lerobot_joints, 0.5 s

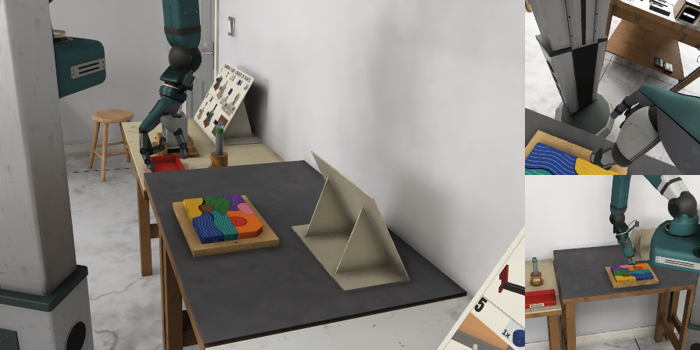R joints 28 51 124 31 -132, 279 -155 170, -19 -40 -90, -38 87 -31, 40, tips 15 9 124, 15 84 126, 7 43 74. Torso joints 909. Base. Camera -734 -574 557, 92 18 -36, 20 -98 4
{"j1.pos": 27.8, "j2.pos": 51.0, "j3.pos": 123.7, "j4.pos": 31.1, "j5.pos": -132.2, "grip.pos": 42, "thumb_x.pos": 14.9, "thumb_y.pos": 8.7, "thumb_z.pos": 124.5, "index_x.pos": 15.3, "index_y.pos": 84.5, "index_z.pos": 125.9, "middle_x.pos": 6.6, "middle_y.pos": 43.2, "middle_z.pos": 74.2, "t1.pos": 908.5, "forward.pos": 0.0, "left.pos": 0.0, "turn_left.pos": 0.0}

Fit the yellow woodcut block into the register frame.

{"done": true}
